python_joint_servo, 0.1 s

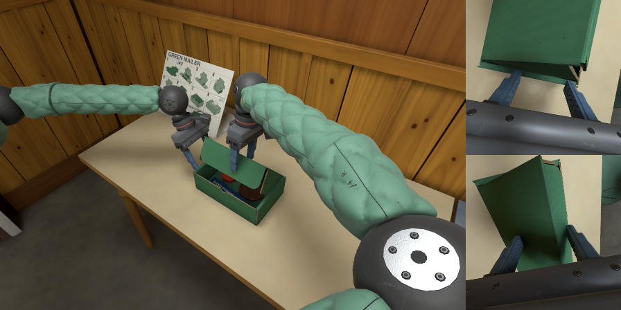R joints 119 23 -115 87 -55 85 -34, 806 -33 161, -17 0 -98, -98 1 17, 70. L joints 100 45 -97 101 113 -67 -39, 796 115 91, -1 -45 -89, -100 1 0, 69. Torso joints 459. Base. Camera 361 -346 697, 57 45 -69, 60 -80 -2
right.servo_j([2.069, 0.405, -2.009, 1.525, -0.961, 1.482, -0.601])
right.gripper.move(0.070)
left.servo_j([1.749, 0.783, -1.688, 1.760, 1.975, -1.174, -0.673])
left.gripper.move(0.069)
torso.move(0.459)
base.move(0.000, 0.000, 0.000)

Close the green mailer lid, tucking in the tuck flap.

right.servo_j([2.118, 0.438, -2.065, 1.694, -1.150, 1.274, -0.476])
left.servo_j([1.745, 0.780, -1.695, 1.760, 1.965, -1.172, -0.670])
left.gripper.move(0.070)
torso.move(0.460)
base.move(0.000, 0.000, 0.001)
